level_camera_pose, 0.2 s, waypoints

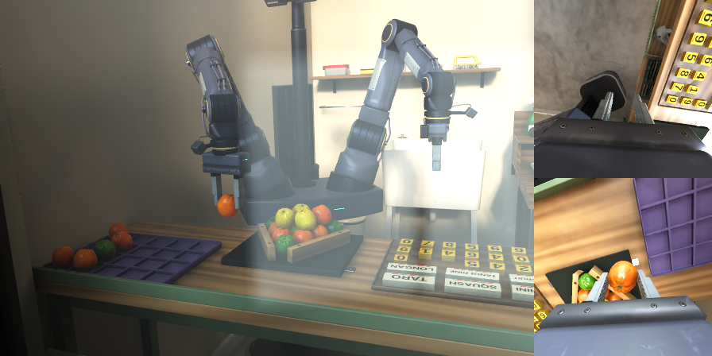R -107 286 1139, -1 100 0, -84 0 55, 51. L 463 261 1348, 0 100 0, -30 0 -95, 36. Base. Camera 443, -1 20 98, 100 5 0
R473572535499600500416500555051 L616565587500600500470500405036 B500500500

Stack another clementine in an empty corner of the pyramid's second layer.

R489571537500600500412500547048
